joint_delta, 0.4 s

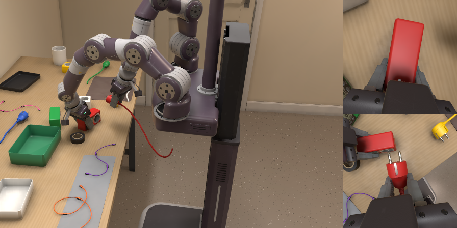R joints -41 -3 58 107 -69 20 129, 331 -51 924, 33 -14 -93, -38 -93 0, 30. L joints -15 52 33 65 40 41 -131, 464 -16 820, -16 -39 -90, -92 39 0, 49. Torso joints 738. Base. Camera -70 1387 1766, 9 -85 -51, -99 -14 4

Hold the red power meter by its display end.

R500500499500501500499491 L500500500500499500501490 B500500500
